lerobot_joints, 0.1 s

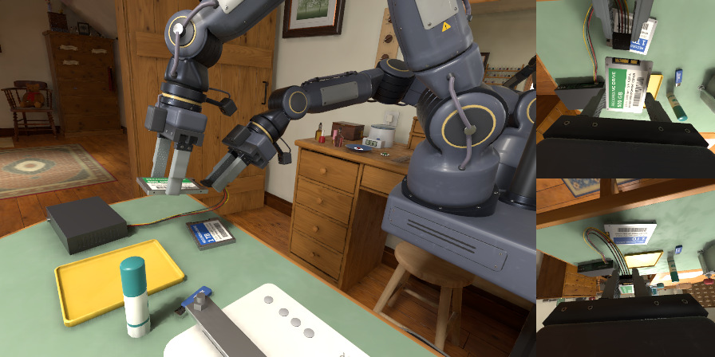R joints -47 96 46 42 -51 31 -13, 331 491 102, 0 75 -66, -100 0 0, 23. L joints 37 20 -17 94 -22 41 52, 318 590 126, 0 25 -97, -100 0 0, 69. Torso joints 505. Camera -132 727 294, 74 -58 -33, -60 -80 7
{"right_j1.pos": -46.7, "right_j2.pos": 95.7, "right_j3.pos": 46.4, "right_j4.pos": 42.0, "right_j5.pos": -51.5, "right_j6.pos": 30.9, "right_j7.pos": -13.2, "right_grip.pos": 21, "left_j1.pos": 36.8, "left_j2.pos": 20.4, "left_j3.pos": -17.2, "left_j4.pos": 94.4, "left_j5.pos": -21.7, "left_j6.pos": 41.0, "left_j7.pos": 51.7, "left_grip.pos": 63, "t1.pos": 505.4}

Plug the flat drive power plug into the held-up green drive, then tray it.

{"right_j1.pos": -47.8, "right_j2.pos": 95.9, "right_j3.pos": 46.2, "right_j4.pos": 40.8, "right_j5.pos": -51.5, "right_j6.pos": 31.6, "right_j7.pos": -13.1, "right_grip.pos": 0, "left_j1.pos": 36.8, "left_j2.pos": 20.5, "left_j3.pos": -17.1, "left_j4.pos": 94.2, "left_j5.pos": -21.6, "left_j6.pos": 41.2, "left_j7.pos": 51.6, "left_grip.pos": 54, "t1.pos": 505.4}
